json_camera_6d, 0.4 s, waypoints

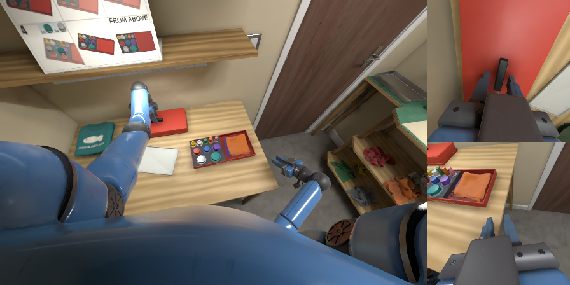R 342 95 783, -43 -31 85, 85 -46 27, 24. L -380 -160 924, 0 50 86, 19 85 -49, 40. Base. Camera 796, 0 -51 -86
{"right": {"position": [0.342, 0.095, 0.783], "rotation": [-0.306, -0.835, -0.457, 0.848, -0.458, 0.268], "gripper": 0.024}, "left": {"position": [-0.380, -0.160, 0.924], "rotation": [0.981, -0.168, 0.096, 0.193, 0.847, -0.495], "gripper": 0.040}, "base": [0.000, 0.000, 0.000]}

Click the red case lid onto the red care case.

{"right": {"position": [0.342, 0.095, 0.783], "rotation": [-0.306, -0.835, -0.457, 0.848, -0.458, 0.268], "gripper": 0.024}, "left": {"position": [-0.376, -0.148, 0.940], "rotation": [0.984, -0.157, 0.089, 0.181, 0.852, -0.492], "gripper": 0.040}, "base": [0.000, 0.000, 0.000]}
